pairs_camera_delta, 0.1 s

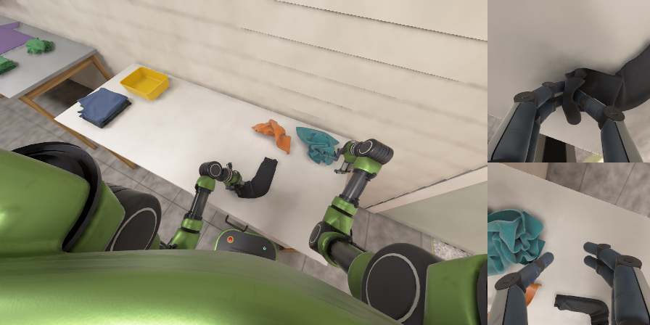R 458 10 791, 0 48 88, -8 87 -48, 45, tips 0 -32 145, 12 31 147, -12 31 147. L -43 129 858, 10 47 88, 99 -12 -5, 3, tips 0 11 145, 12 -11 146, -12 -8 147. Base. Camera 1645, 0 -48 -88

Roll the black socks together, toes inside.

R: position x=+0 y=+0 z=+0 grip=+1 thumb thumb_x=+0 thumb_y=+0 thumb_z=+0 index index_x=+0 index_y=+0 index_z=+0 middle middle_x=+0 middle_y=+0 middle_z=+0 | L: position x=-19 y=+3 z=-4 rotation rx=+0.0 ry=-1.2 rz=+0.7 grip=-3 thumb thumb_x=+0 thumb_y=-12 thumb_z=-5 index index_x=+0 index_y=+9 index_z=-3 middle middle_x=+0 middle_y=+10 middle_z=-4 | base forward=+0 left=+0 turn_left=+0.0
